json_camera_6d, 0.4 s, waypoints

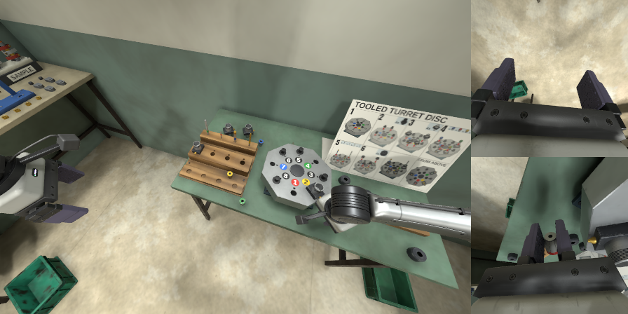R 299 196 514, 19 49 85, -37 -77 53, 21. L -359 82 347, 18 46 87, 54 69 -48, 94. Base. Head 0 55. Camera 628, 0 -57 -82
{"right": {"position": [0.299, 0.196, 0.514], "rotation": [-0.910, 0.414, -0.031, -0.367, -0.767, 0.526], "gripper": 0.021}, "left": {"position": [-0.359, 0.082, 0.347], "rotation": [0.822, -0.554, 0.130, 0.542, 0.691, -0.478], "gripper": 0.094}, "base": [0.000, 0.000, 0.000], "head": [-0.002, 0.968]}

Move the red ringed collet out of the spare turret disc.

{"right": {"position": [0.307, 0.240, 0.560], "rotation": [-0.882, 0.468, -0.063, -0.430, -0.742, 0.514], "gripper": 0.000}, "left": {"position": [-0.359, 0.082, 0.347], "rotation": [0.822, -0.554, 0.131, 0.542, 0.692, -0.477], "gripper": 0.094}, "base": [0.000, 0.000, 0.000], "head": [-0.004, 0.969]}
